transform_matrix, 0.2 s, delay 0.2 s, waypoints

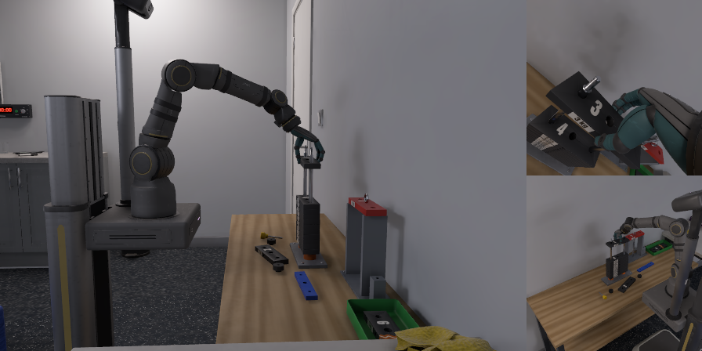R 536 108 322, 1 -3 -100, 100 -6 1, 43, tips 14 12 104, 20 66 105, 5 69 106. Base. Camera 351 -1188 438, 3 99 -13, 100 -3 0
matrix: 0.063 0.998 0.011 0.536 0.998 -0.063 -0.027 0.108 -0.026 0.012 -1.000 0.322; gripper: 0.043; thumb: 0.014 0.012 0.104; index: 0.020 0.066 0.105; middle: 0.005 0.069 0.106
base: 0.000 0.000 0.000

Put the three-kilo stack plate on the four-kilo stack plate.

matrix: 0.062 0.998 0.008 0.536 0.998 -0.062 -0.027 0.107 -0.026 0.009 -1.000 0.262; gripper: 0.028; thumb: 0.017 0.055 0.086; index: 0.018 0.043 0.099; middle: 0.005 0.044 0.097
